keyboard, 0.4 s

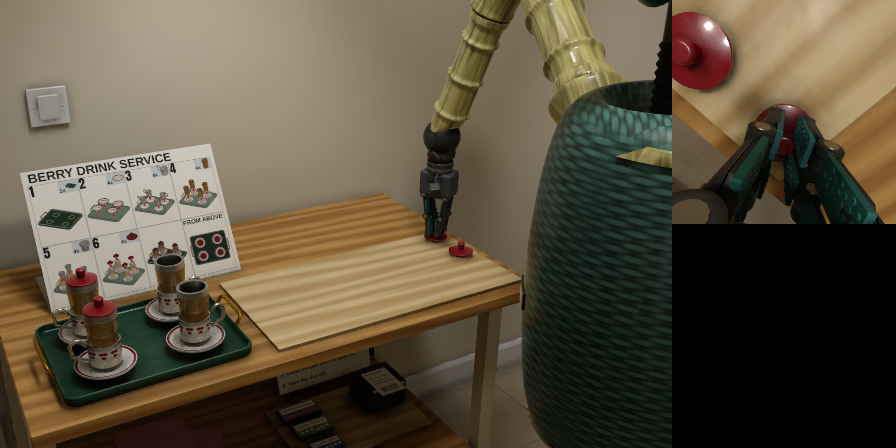R 248 765 1771, -1 100 1, -85 -1 52, 13. Base. Camera 809, 0 39 92, 100 0 0

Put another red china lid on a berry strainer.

> r1 s2 x5
